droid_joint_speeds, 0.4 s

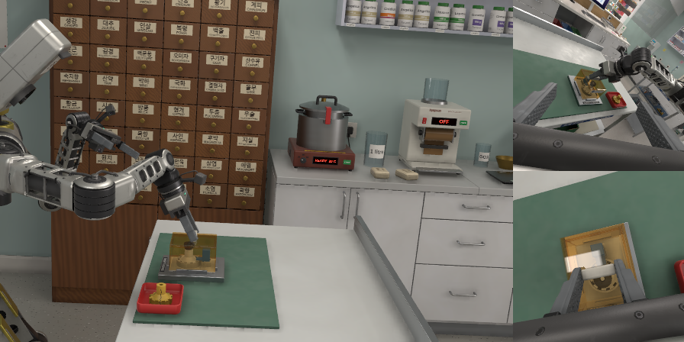R joints 84 57 -82 108 -117 85 71, 515 -283 956, 42 -16 -89, -35 -94 0, 43. L joints 31 16 -12 139 -120 81 24, 388 26 1113, 48 -84 -24, -75 -54 38, 110. Torso joints 384. Camera 3 -1825 1540, 39 89 -24, 92 -39 7

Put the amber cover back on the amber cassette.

[0.00, 0.00, 0.00, 0.00, 0.00, 0.00, 0.00, 0.42, 0.00, 0.00, 0.00, 0.00, 0.00, 0.00, 0.00, 0.00, 0.000]
